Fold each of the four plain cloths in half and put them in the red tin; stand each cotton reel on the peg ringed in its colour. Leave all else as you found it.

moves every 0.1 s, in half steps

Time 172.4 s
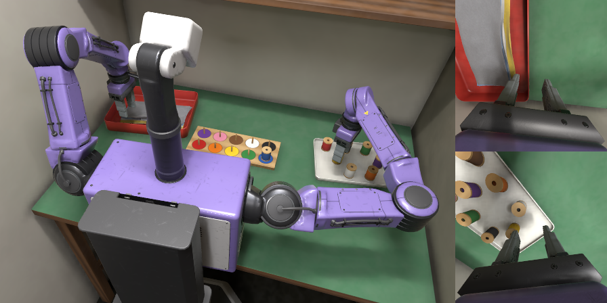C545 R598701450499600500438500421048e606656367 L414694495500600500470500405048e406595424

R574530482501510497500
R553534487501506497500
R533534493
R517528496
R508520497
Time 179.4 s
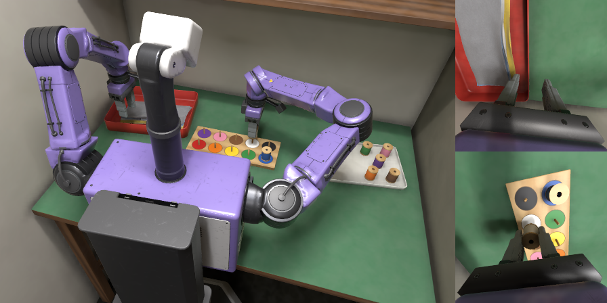C545 R526707483500600500473500404032e582639420 L414694495500600500470500405048e406594424

R500510500
R500510500
R502512499
R502512499
R500512500
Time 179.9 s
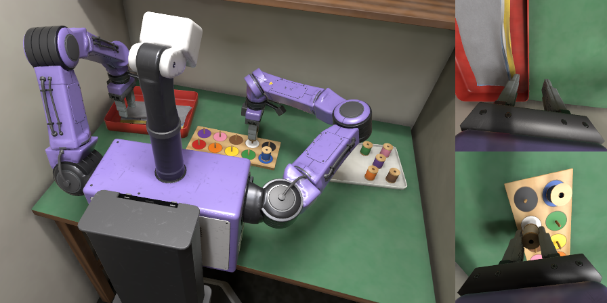C545 R527709483500600500473500404032e582640421 L414694495500600500470500405048e406594424

R500512500
R500512500
R500514500
R500512500
R500512500
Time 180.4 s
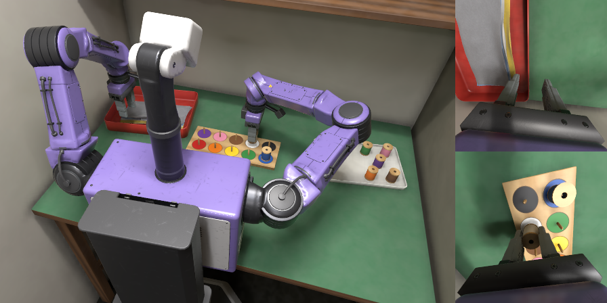C545 R526712483500600500473500404032e582641421 L414694495500600500470500405048e406594424

R500512500
R500514500
R500512500
R500510500
R500506500
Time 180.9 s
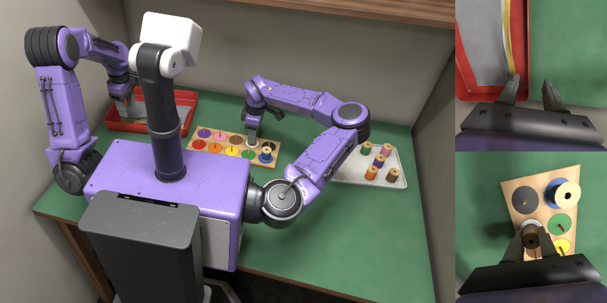C545 R527715483500600500473500404032e582643422 L414694495500600500470500405048e406594424

R499506498
hold
R500504500
R500504500
R500500500
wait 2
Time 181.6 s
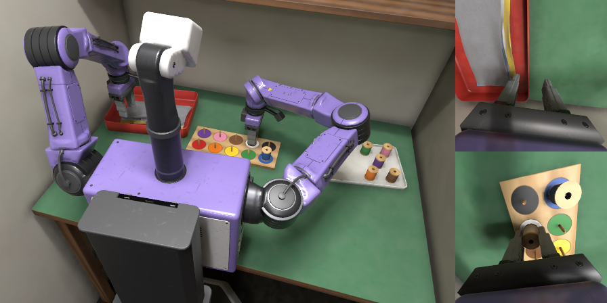C545 R526715483500600500473500404032e582643422 L414694495500600500470500405048e406594424

hold
hold
hold
R500500500500500500511
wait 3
R500492500
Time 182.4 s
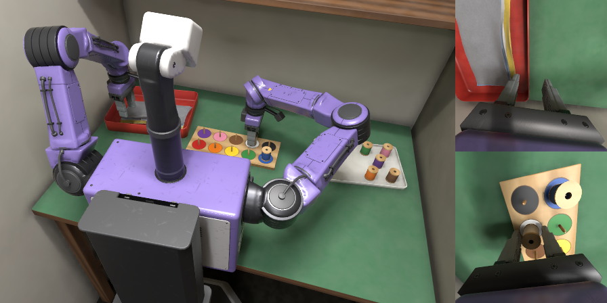C545 R526715483500600500473500404043e582643422 L414694495500600500470500405048e406594424

R500484500
R500470500
R503460498
R513448494
R527440490
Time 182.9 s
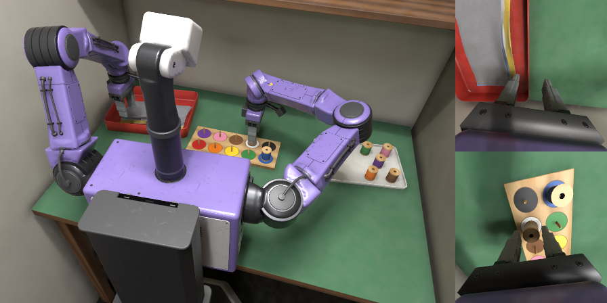C545 R527708482500600500473500404043e582640420 L414694495500600500470500405048e406594424

R552444480
R572454472
R590468465500508500500
R596478464500516500505
R599486461499524498500
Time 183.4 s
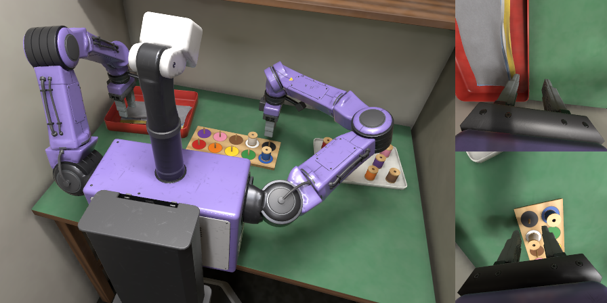C545 R543699477499600501470501405048e591637408 L414694495501600500470500405048e406594424

R599492461497526499500
R599494461497528499500
R599496461497528499500
R601498460499530498500
R601502460499530498500
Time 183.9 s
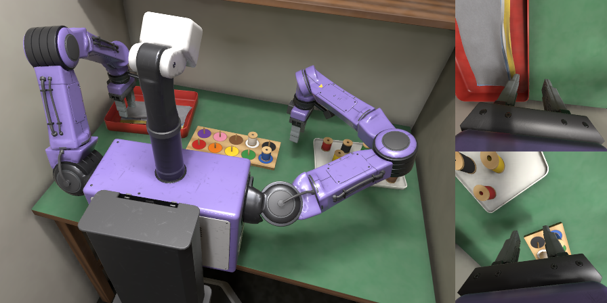C545 R564697468499600500451500413048e600641392 L414694495501600500470500405048e406594424

R601502460499530498500
R599504461499528498500
R599506461499528498500
R599508461499528498500
R602508462499530498500
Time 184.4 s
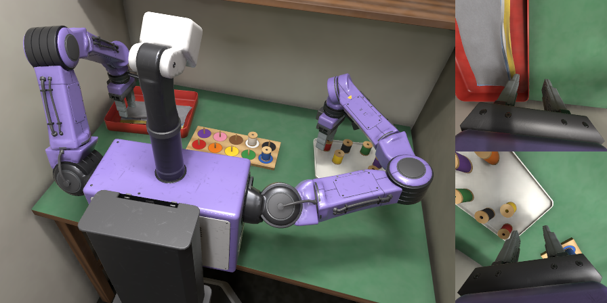C545 R586698460499600500433500426048e604648378 L414694495501600500470500405048e406594424

R602510462499530498500
R602512462499530498500
R599514461499530498500
R599516461499528498500
R597520463499528498500
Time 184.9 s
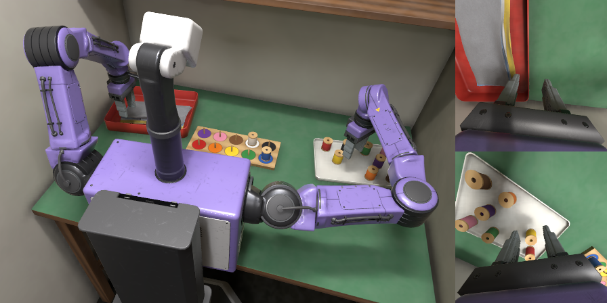C545 R608701452499600500418500443048e606655368 L414694495500600500470500405048e406594424

R590524465499520498500
R577526471
R555530478
R538532485
R521528491
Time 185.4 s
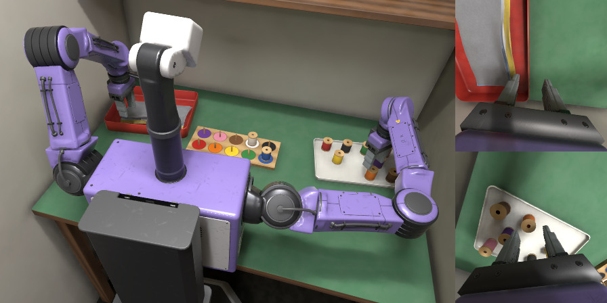C545 R624707446499600500413500450048e605660365 L414694495500600500470500405048e406594424

R509520496
hold
R500504500
hold
hold
R500504500
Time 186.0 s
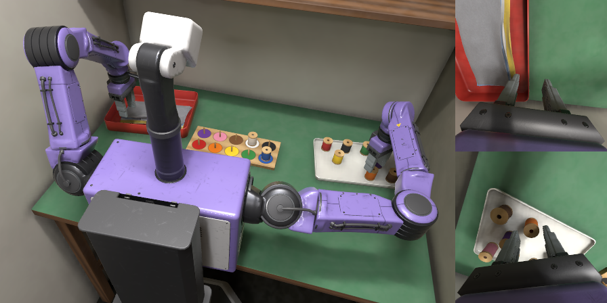C545 R625709446500600500413500450048e605660364 L414694495500600500470500405048e406594424

R499510498
R501518497
R501524497
R501528497
R499530498
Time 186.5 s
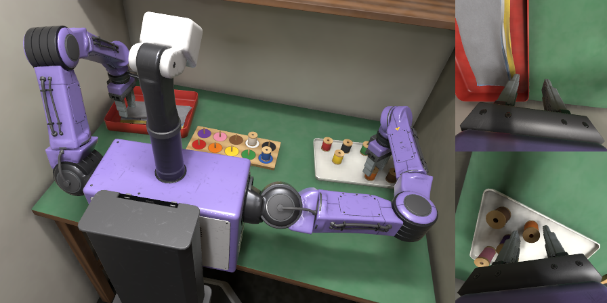C545 R625714445500600500413500450048e605661364 L414694495500600500470500405048e406594424

R499526498
R500522500
R500514500
R500510500
hold
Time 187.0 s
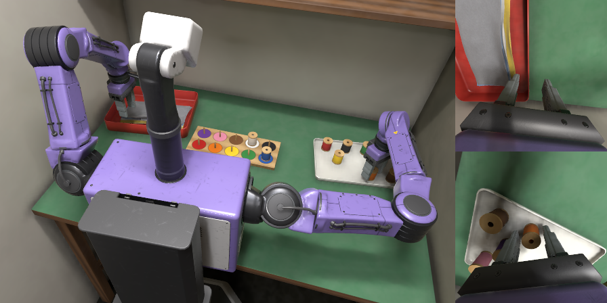C545 R625718445500600500413500450048e605661364 L414694495500600500470500405048e406594424

hold
hold
R500500500500502500492
hold
hold
hold
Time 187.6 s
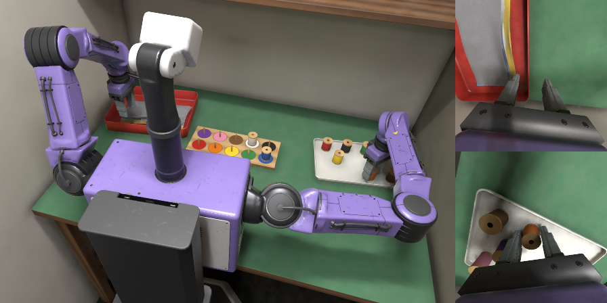C545 R625718445500600500413500451040e605661364 L414694495500600500470500405048e406594424

R500498500500500500482
hold
hold
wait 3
R500492500
R500484500
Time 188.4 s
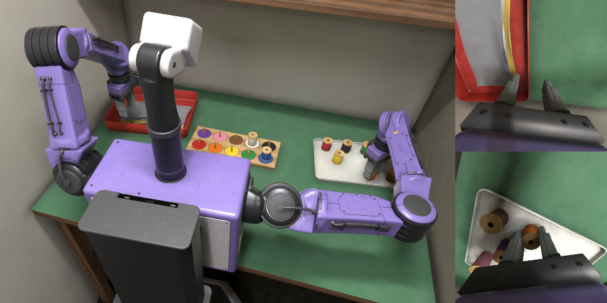C545 R625717445500600500413500451033e605661364 L414694495500600500470500405048e406594424

R500468500
R496456501
R485442503
R473434506
R446436512500498500500
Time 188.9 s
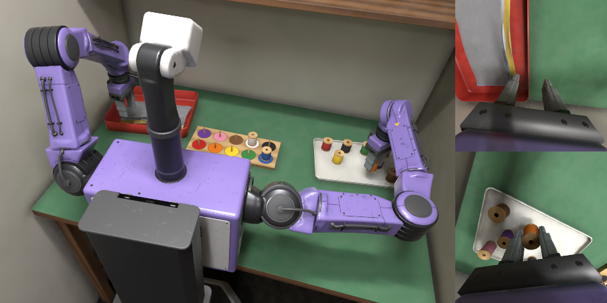C545 R622706446500600500413500451033e605660364 L414694495500600500470500405048e406594424

R423442517500496500500
R403456523498490501500
R395466526498482501500
R392476525498478501500
R390482526500476500500
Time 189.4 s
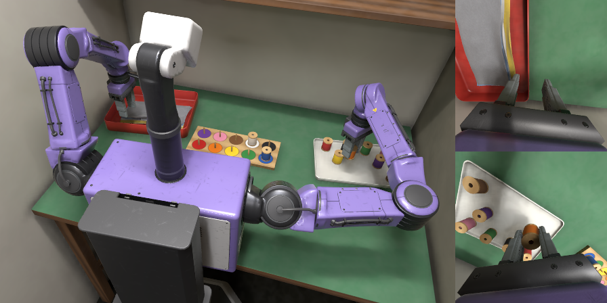C545 R601698451501600499419500442033e606656367 L414694495500600500470500405048e406594424

R389486525501476502500
R388488526501476502500
R388492526499476503500
R389494527499474503500
R389496527501474502500
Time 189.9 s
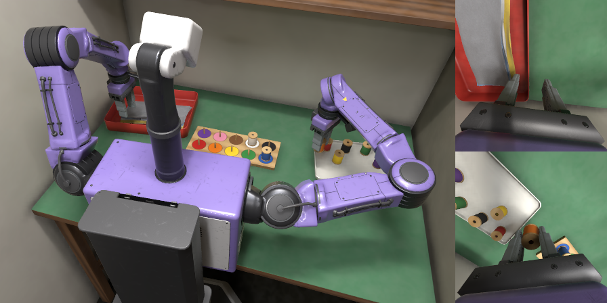C545 R576695456501600499431500428033e604647377 L414694495500600500470500405048e406594424

R389496527501474502500e486470559
R388498526501476502500
R388498526501476502500
R386498527501476502500
R387500528501476502500
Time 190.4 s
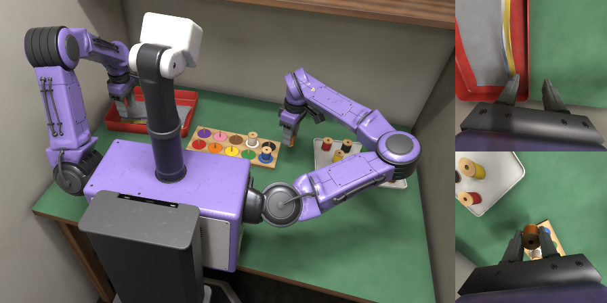C545 R552695462501600500446500416033e600640391 L414694495500600500470500405048e406595424

R387502528499476503500
R389504527501476504500
R389504527501476504500
R388506526501476502500
R389506527501476502500
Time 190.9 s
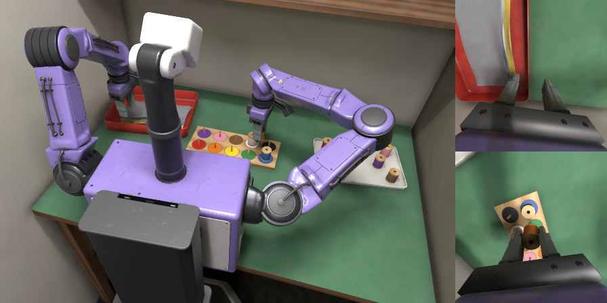C545 R527695467501600499462500408033e589634408 L414694495500600500470500405048e406595424

R388508526501476502500
R387510528502480503500
R389514527501484502500
R397516525501490502500
R407518523
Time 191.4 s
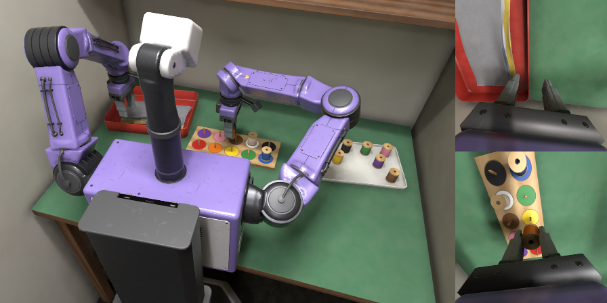C545 R504698473501600499474500403033e573633424 L414694495500600500470500405048e406595424

R422522520
R437526517
R457530511
R474530508
R488526503
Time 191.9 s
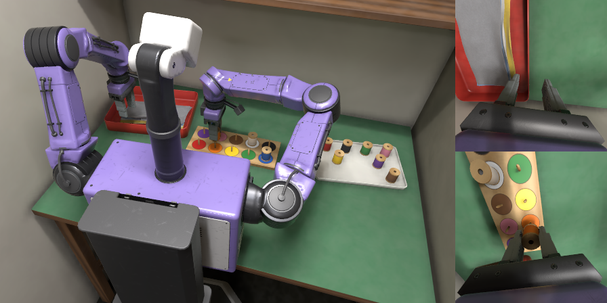C545 R492704475500600500474500403033e563635432 L414694495500600500470500405048e406595424

R494518502
R497510499
hold
hold
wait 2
R502504503
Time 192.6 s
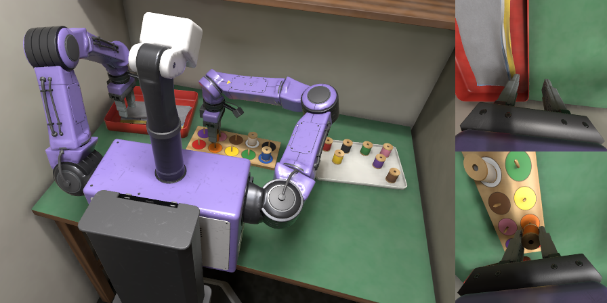C545 R492706475500600500474500403033e563637433 L414694495500600500470500405048e406595424

R503508505
R502512503
R501510502
R500510500
R500510500
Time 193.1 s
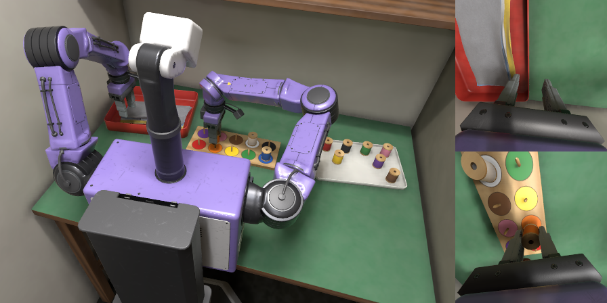C545 R492708476500600500474500403033e563638433 L414694495500600500470500405048e406595424

R500512500
R500512500
R502512499
R502512499
R500512500
